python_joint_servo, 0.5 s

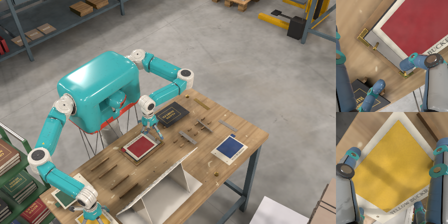R joints 65 72 -64 70 91 -87 -75, 517 -499 52, -3 0 -100, 6 100 -1, 124, tips 0 -69 124, 86 0 117, 0 68 124, -86 0 116. L joints 82 31 -69 115 -94 94 7, 339 47 74, 0 1 -100, -4 -100 -1, 36, tips 0 25 111, 95 0 110, 0 -25 111, -93 0 112. Torso joints 425. Base. Camera 1313 -795 1494, -50 50 -71, 74 67 -4
right.servo_j([1.142, 1.251, -1.113, 1.221, 1.596, -1.513, -1.305])
right.gripper.move(0.124)
right.move_thumb(0.000, -0.069, 0.124)
right.move_index(0.086, 0.000, 0.117)
right.move_middle(0.000, 0.068, 0.124)
right.move_ring(-0.086, 0.000, 0.116)
left.servo_j([1.427, 0.541, -1.205, 1.999, -1.636, 1.646, 0.114])
left.gripper.move(0.036)
left.move_thumb(0.000, 0.025, 0.111)
left.move_index(0.095, 0.000, 0.110)
left.move_middle(0.000, -0.025, 0.111)
left.move_ring(-0.093, 0.000, 0.112)
torso.move(0.425)
base.move(0.000, 0.000, 0.000)

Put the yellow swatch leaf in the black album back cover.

right.servo_j([1.138, 1.280, -1.098, 1.261, 1.598, -1.498, -1.291])
right.gripper.move(0.109)
right.move_thumb(0.000, -0.040, 0.127)
right.move_middle(0.000, 0.025, 0.125)
right.move_ring(-0.079, 0.000, 0.120)
left.servo_j([1.431, 0.542, -1.200, 1.999, -1.630, 1.650, 0.114])
left.move_index(0.096, 0.000, 0.108)
left.move_ring(-0.095, 0.000, 0.110)
